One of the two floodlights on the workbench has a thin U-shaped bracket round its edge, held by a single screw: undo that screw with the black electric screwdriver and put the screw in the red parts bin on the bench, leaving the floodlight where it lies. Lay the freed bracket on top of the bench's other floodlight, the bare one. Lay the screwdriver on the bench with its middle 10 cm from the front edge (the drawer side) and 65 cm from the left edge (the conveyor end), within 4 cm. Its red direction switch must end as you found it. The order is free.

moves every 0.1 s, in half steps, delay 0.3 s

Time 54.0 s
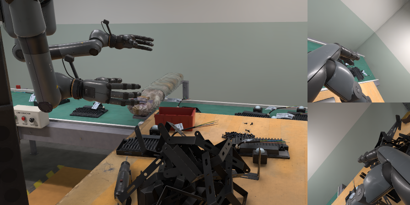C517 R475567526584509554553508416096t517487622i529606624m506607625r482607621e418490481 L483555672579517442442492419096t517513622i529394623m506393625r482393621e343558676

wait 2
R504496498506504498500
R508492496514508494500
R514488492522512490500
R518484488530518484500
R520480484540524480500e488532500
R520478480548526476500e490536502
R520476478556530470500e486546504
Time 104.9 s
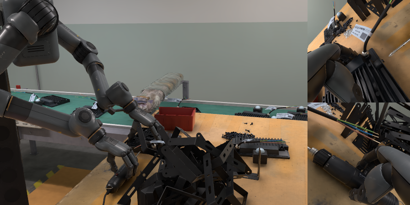C517 R469640521513599496594486468036t516521623i526572625m506574624r485571621e357561522 L486639580503600506405501531096t517522618i530387620m506389623r482389619e418562659

Lt501496501i500507503r499503501
Lt500497501i500507503r499503501
Lt500498501r499503501
Lt500498501r500503501
Rt505529492
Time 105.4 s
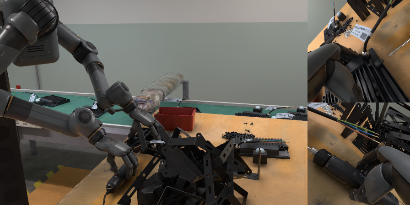C517 R469640521513599496594486468036t516521623i526572625m506574624r485571621e357561522 L486639580503600506405501531096t517521617i530386620m506389623r482389619e418562659

Lr500502501
Lt501493502i500508503
Lt501491503i500508503
Li500508503r500503501
Lt501493502i500508503r499504501
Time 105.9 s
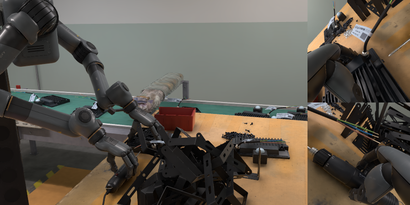C517 R469640521513599496594486468036t516521623i526572625m506574624r485571621e357561522 L486639580503600506405501531096t517522617i530387620m506389623r482389620e418562659

Lt500495502i500507503r499504501
Lt500496501i500507503r499503501
Lt500497501i500507503r499502501
Lt500498501i500506503r499502501
Lr500503501
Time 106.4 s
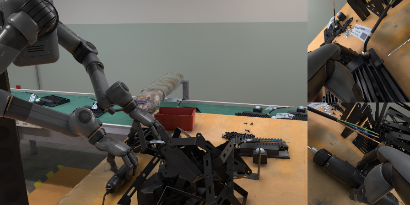C517 R469640521513599496594486468036t516521623i526572625m506574624r485571621e357561522 L486639580503600506405501531096t517521618i530386620m506389623r482389620e418562659

Lt500498501r500503501
hold
Lt501493502i500507503r500503501
Lt501491503i500508503m500504501r500503501
Li500508503r500503501
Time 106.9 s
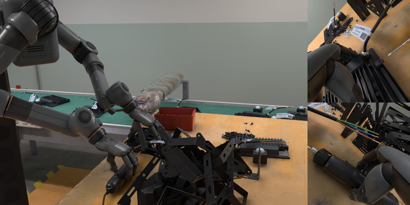C517 R469640521513599496594486468036t516521623i526572625m506574624r485571621e357561522 L486639580503600506405501531096t517522617i530387620m506389623r482389620e418562659

Li500508503m500504501r500503501
Lt500493502i500507503r499504501
Lt500496502i500506503m500504501r499504501
Lt500497501i500506503r499503501
Lt500498501i500507503m500503501r499502501
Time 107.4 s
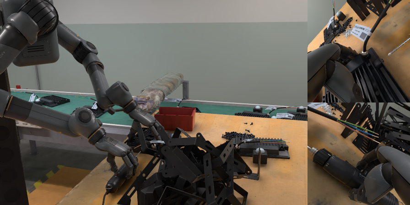C517 R469640521513599496594486468036t516521623i526572625m506574624r485571621e357561522 L485639580502600506405500531096t517520618i530387620m506388623r482388619e418562659

Lt500498500r499502501
Lm500503501
Lt500499500r500503501
Lt500498501r500503501
Lt500496502r500503501
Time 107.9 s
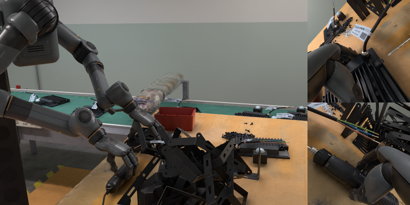C517 R469640521513599496594486468036t516521623i526572625m506574624r485571621e357561522 L486639580502600506405500531096t517521618i530386620m506388623r482388619e418562659

Lr500503501
Lt500497501r499503501
Lr499502501
Lt501495502i500507503r499503501
R502504504e502500500 L498514504t501492503i500508503m500504501r499503501
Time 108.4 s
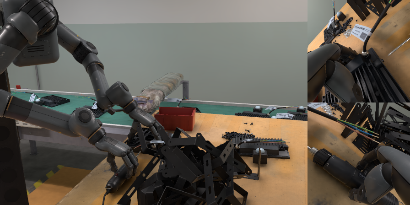C517 R469640521513599496594486468036t516521623i526572625m506574624r485571621e357561522 L486639580503600506405500531096t517521618i530387620m506389623r482388619e418562659

R502504508498500500500e504500496 L498516504i500508503r499503501
R502504510 Li500507503r499503501
R504504508 L498516504i500507503r499503501
R504504506 Li500507503r499503501
hold
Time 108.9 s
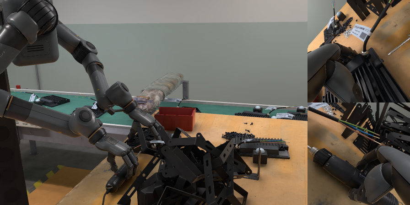C517 R469640521513599495594486468036t516521623i526573625m506574624r485571621e358561521 L485639580503600506405501531096t517521618i530387620m506389623r482388619e418562658

Li500508503r499503501
Li500508503r499503501
Li500507503r499503501
Li500507503r499503501
Li500507503r499503501
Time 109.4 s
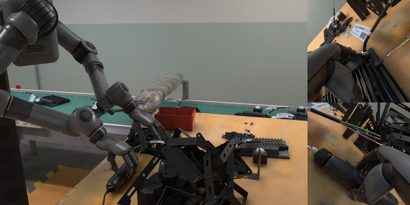C517 R469640522513599495594486468036t516521623i526572625m506574624r485570621e358561521 L485639580503600506405500531096t517521618i530387620m506388623r481388619e418562658

Li500507503r499503501
Li500507503r499503501
Li500507503r499503501
Li500508503r499503501
Li500508503r498503501
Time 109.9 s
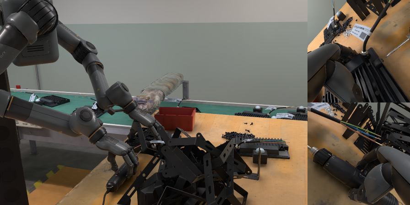C517 R469640522513599495594486468036t516521623i526572625m506574624r485570621e358561521 L485639580503600506405500531096t517521618i530386620m506388623r481388618e418562658

Li500507503r498503501
Li500507503r498503501
Li500507503r498502501
Li500507503r498502501
Li500507503r498503501
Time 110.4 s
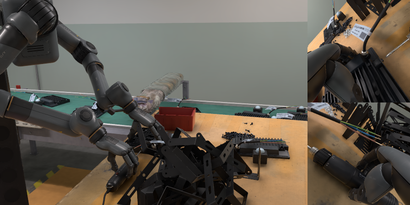C517 R469640522513599495594486468036t516521623i526572625m506574624r485570621e358561521 L485639580502600506405500531096t517521618i530386620m506388623r481387618e418562658

Li500507503r498503501
Li500508503r498503501
Li500508503r498503501
Li500507503r498503501
Li500507503r498503501
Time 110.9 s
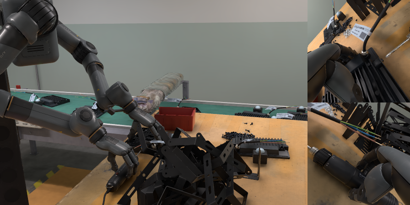C517 R469640522513599495594486468036t516521623i526572625m506574624r485570621e358561521 L485639580502600506405500531096t517521618i530386620m506388623r481387618e418562658

Li500507503r498502501
Li500507503r498502501
Li500507503r498503501
Li500507503r498503501
Li500508503r498503501
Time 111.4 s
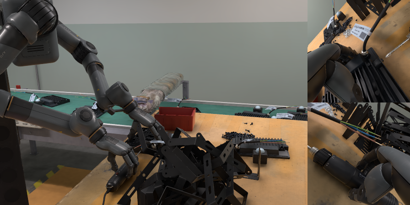C517 R469640522513599495594486468036t516521623i526572625m506574624r485570621e358561521 L485639580502600506405500531096t517521618i530386620m506388623r481387618e418562658

Li500508503r498503501
Li500507503r498503501
Li500507503r498503501
Li500507503r498502501
Li500507503r498502501
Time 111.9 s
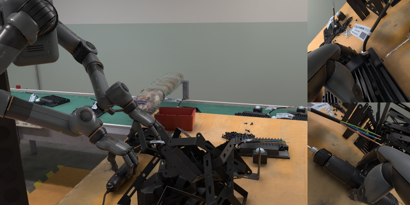C517 R469640522513599495594486468036t516521623i526572625m506574624r485570621e358561521 L485639580502600506405500531096t517521618i530387620m506388623r481387618e418562658

Li500507503r498502501
Li500507503r498503501
Li500507503r498503501
R502504504 Li500508503r498503501
R502502506 Li500507503r498503501
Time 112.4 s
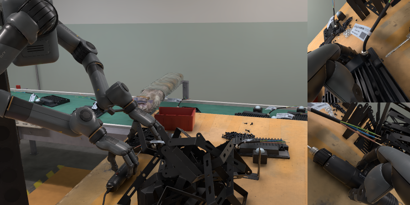C517 R469640522513599495594486468036t516521623i526572625m506574624r485570621e358561521 L485639580502600506405500531096t517521618i530386620m506388623r481387618e418562658

R504502506498502500500 Li500507503r498503501
R504502506 Li500507503r498502501
Li500507503r498502501
Li500507503r498502501
Li500507503r498503501
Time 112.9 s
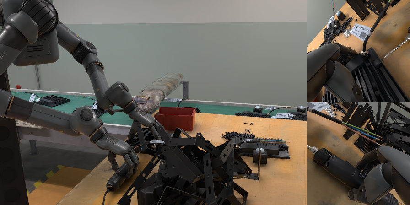C517 R469640523513599494594486468036t517521623i526572625m506574624r485570621e358562522 L485639580502600506405500531096t517521618i530386620m506388623r481387618e418562658

Li500508503r498503501
Li500508503r498503501
Li500507503r498503501
Li500507503r498503501
Li500507503r498502501
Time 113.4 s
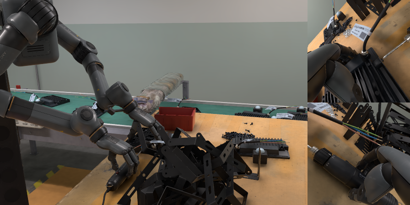C517 R469640523513599494594486468036t517521623i526572625m506574624r485570621e358562522 L485639580502600506405500531096t517521618i530386620m506388623r481387618e418562658

Li500507503r498502501
Li500507503r498502501
Rt503529492m499493498r501494499 Li500507503r499503501
Li500507503r499503501
Li500507503r499503501
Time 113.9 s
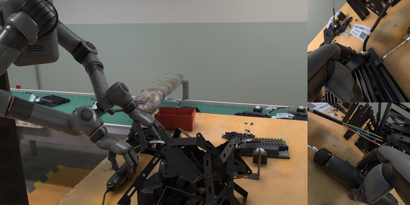C517 R469640523513599494594486468036t517521623i526572625m506574624r485570621e358562522 L485639580502600506405500531096t517521618i530386620m506388623r481387618e418562658

Li500507503r499503501
Li500507503r499502501
Li500507503r499502501
Li500507503r499502501
Li500508503r499503501
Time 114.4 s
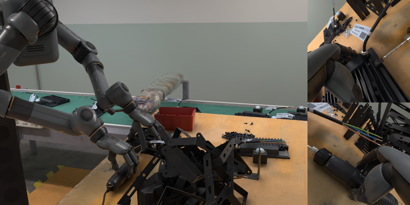C517 R469640523513599494594486468036t516521623i526572625m506574624r485570622e358562522 L485639580502600506405500531096t517521618i530386620m506388623r481387618e418562658

Li500508503r499503501
R502502502 Li500507503r499503501
Li500507503r499503501
R500502504 Li500507503r499502501
Li500507503r499502501
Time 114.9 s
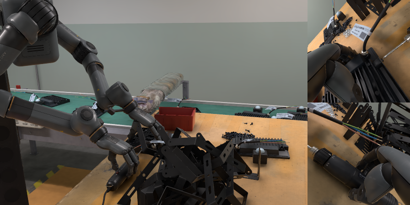C517 R469640523513599494594486468036t516521623i526572625m506574624r485570622e358562522 L485639580502600506405500531096t517521618i530387620m506388623r481387618e418562658

Li500507503r499502501
Li500507503r499503501
Li500507503r499503501
Li500507503r499503501
Li500507503r499502501
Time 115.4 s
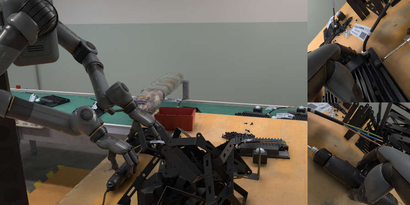C517 R469640524513599494594486468036t516521623i526572625m506574624r485570622e358562523 L485639580502600506405500531096t517521618i530386620m506388623r481387618e418562658

Li500507503r499502501
Li500507503r499502501
Li500507503r499503501
Li500508503r499503501
Li500508503r499503501
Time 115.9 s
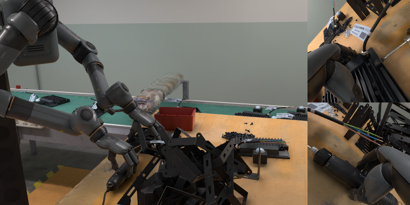C517 R469640524513599494594486468036t516521623i526572625m506574624r485571622e358562523 L485639580502600506405500531096t517521618i530386620m506388623r481387618e418562658

Li500507503r499503501
Li500507503r499502501
Li500507503r499502501
Li500507503r499502501
Li500507503r499503501
